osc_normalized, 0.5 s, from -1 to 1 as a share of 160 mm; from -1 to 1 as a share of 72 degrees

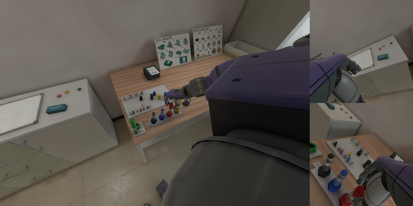R 304 -392 100, -1 -1 -100, 100 3 -1, 31, tips 15 24 124, 23 69 126, 6 69 125, -10 40 66. L 446 264 445, 0 0 -100, -100 0 0, 96, tips 15 12 123, 21 -106 124, 4 -106 125, -13 -107 122. Base. Head -45 50. Camera 103 -54 577, 45 -45 -77, -71 -71 0

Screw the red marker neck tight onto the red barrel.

[-0.005, 0.003, 0.002, 0.005, -0.001, 0.275, 0.36, 0.000, 0.000, 0.000, 0.000, 0.000, 0.000, 0.000, 0.000, 0.000, 0.000, 0.000, 0.000, 0.000, 0.000, 0.000, 0.000, 0.000, 0.000, -1.00, 0.000, 0.000, 0.000, 0.000, 0.000, 0.000, 0.000, 0.000, 0.000, 0.000, 0.000, 0.000, 0.000, 0.000, 0.000, 0.000, 0.000]
